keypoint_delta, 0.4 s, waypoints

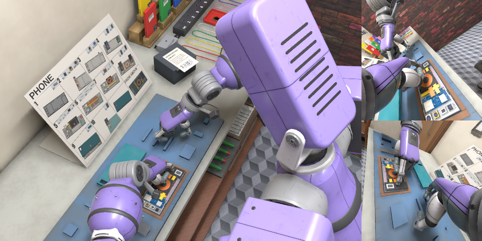R -24 1005 736, -1 100 0, -95 0 -30, 24, tips 16 19 106, 16 74 108, 6 44 74, -10 40 66. L -71 1027 586, 0 100 0, -47 0 -88, 0, tips 33 -78 94, 29 -111 120, 5 -40 64, -10 -38 59. Base. Camera 1057, 0 78 63, 100 0 0

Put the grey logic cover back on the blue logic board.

R500501500496500499505500502t500500500i500501501m500500500r500500500 L503492504494499492494501492t500499500i499502501m500500500r500500500 B500500500
